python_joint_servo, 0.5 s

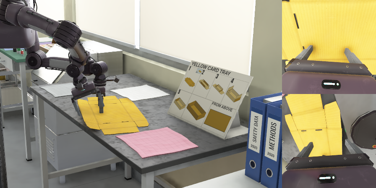R joints 74 39 -115 113 -51 -42 61, 393 -125 871, 32 3 -95, -95 -6 -32, 110. L joints 6 -2 -21 83 -16 -89 37, 449 63 815, 1 0 -100, 0 -100 0, 110. Torso joints 844. Base. Camera 342 -2146 1523, 14 95 -28, 99 -14 0
right.servo_j([1.284, 0.689, -2.002, 1.975, -0.892, -0.728, 1.060])
right.gripper.move(0.110)
left.servo_j([0.102, -0.029, -0.358, 1.453, -0.287, -1.549, 0.648])
left.gripper.move(0.110)
torso.move(0.844)
base.move(0.000, 0.000, 0.000)

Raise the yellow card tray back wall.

right.servo_j([1.310, 0.687, -2.246, 2.108, -0.445, -1.071, 0.846])
left.servo_j([0.107, -0.027, -0.363, 1.421, -0.287, -1.527, 0.646])
